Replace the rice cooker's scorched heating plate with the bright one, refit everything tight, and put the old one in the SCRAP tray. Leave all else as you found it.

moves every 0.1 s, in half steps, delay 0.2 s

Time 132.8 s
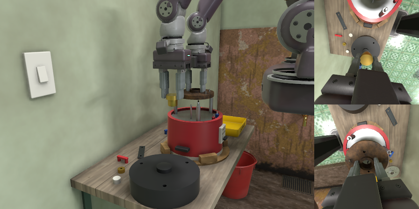C514 R533539465500600500413500549043e582430465 L509538416501600500587499451036e549427396

R576484597
R579504598
R576522597
R573538594
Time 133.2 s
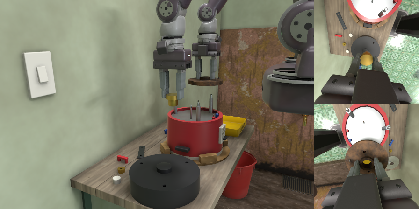C514 R547534484500600499413500550043e593425473 L509538416501600500587499451036e549427396

R571552588502502499500
R566568579
R559582571
R549594560
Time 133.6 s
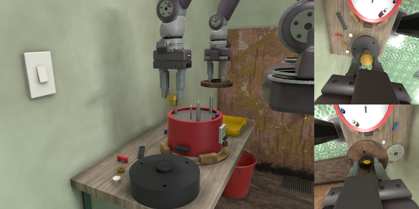C514 R560541501500600499413500550043e595427481 L509538416501600500587499451036e549427396

R539604548
R529606530
R521602518
R513580508
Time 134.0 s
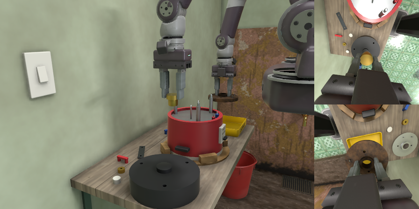C514 R571564515500600499414500550043e587444500 L509538417501600500587500451036e549427396

R507556502
R504528499
R501508497
hold
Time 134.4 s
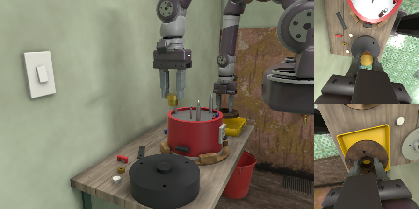C514 R573580517500600500414500550043e583455506 L509538417501600500587499451036e549427396

hold
hold
hold
R499518498
R497540497
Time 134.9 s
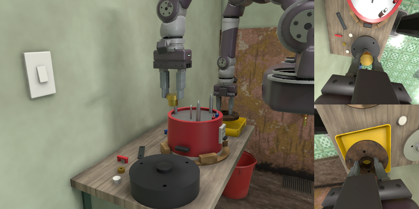C514 R573581517500600500414500550043e583455506 L509538416501600500587499451036e549427396

R497550497
R499544498
R501532497
R503520497
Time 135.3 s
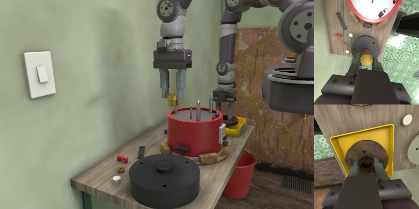C514 R572589517500600500414500550043e579464509 L509538417501600500587499451036e549427396

hold
hold
hold
R502498499
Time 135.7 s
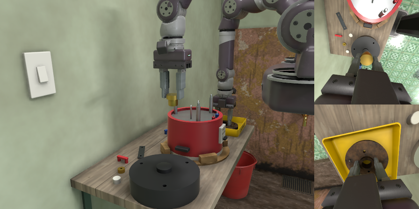C514 R572593517500600500414500550043e579467510 L509538416501600500587499451036e549427396

R502500499500500500516e489500512 Le498502501
hold
hold
hold
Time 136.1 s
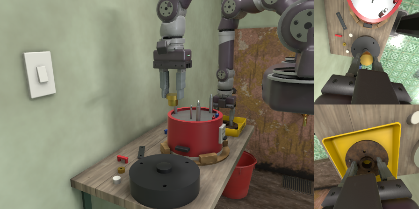C514 R572594517500600500414500550059e578467511 L509538416501600500587499451036e549427396

R501494497
R499480498500504500500e508484491
R496464501500512500500e514470485
R482460510500530500500e510468486
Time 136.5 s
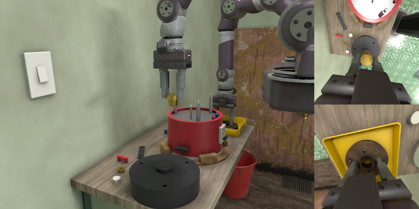C514 R572592517500600500414500551059e578466510 L509538417501600500587499451036e549427396

R465464520500552500500e499476492
R439472537500572500500e486488496
R418478550500586500500
R409484555500592500500
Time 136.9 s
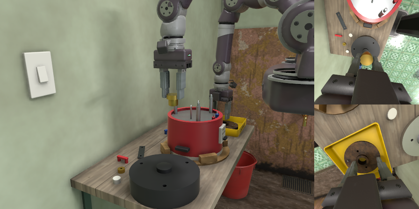C514 R565585521500600500437500578059e578460508 L509538416501600500587500451036e549428396

R405488557500592500500
R403492557502592499500
R405496557502592499500
R416502551503590501500
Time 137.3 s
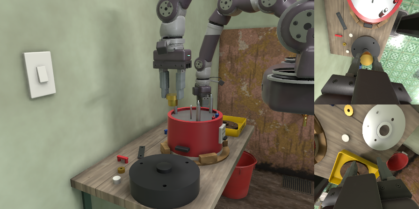C514 R545582534501600500499500600059e572466510 L509538416501600500587500451036e549427396

R428506543501582502500
R452508528501564502500
R475506514501544502500
R491502505503522501500
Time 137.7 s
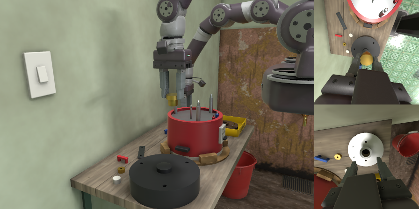C514 R530583542501600499550500587059e567474511 L509538416501600500587500451036e549427396

hold
R501498497501500502500
hold
hold
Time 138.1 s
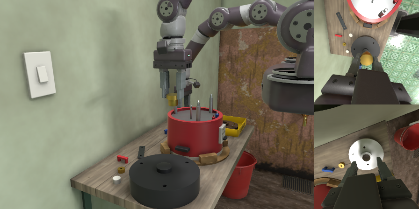C514 R528584544500600500562500579059e566478512 L509538416501600500587500451036e549427396

R500524500
R499546498500502500500
R501550497
R502536499
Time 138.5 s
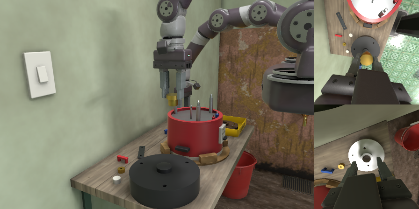C514 R528589543500600500562500578059e566482512 L509538416501600500587500451036e549427396

R502520499
hold
hold
R501498497500500500460
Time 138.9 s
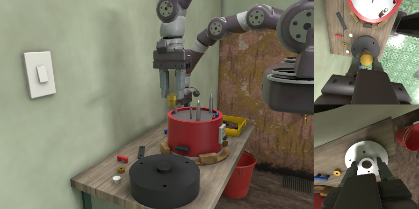C514 R528594544500600500563500578059e565487513 L509538416501600500587499451036e549427396

R501498497500500500460
R502498499500500500460
R502498499500500500490
R502498499500500500490
R502498499500500500490
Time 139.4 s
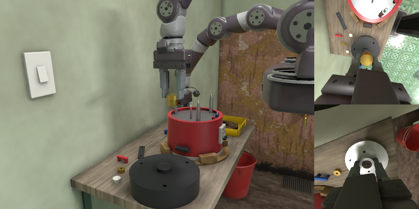C514 R528594544500600500563500578043e565487513 L509538416501600500587499451036e549427396

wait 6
R501496497
hold
R499496498
hold
hold
R501474497501498502500
R503448495501494502500
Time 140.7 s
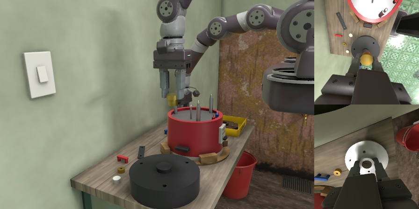C514 R528594543500600500563500578043e565487513 L509538416501600500587499451036e550427396

R503416489500486500500
R503394478499478498500
R503382463500470500500
R502382449500462500500
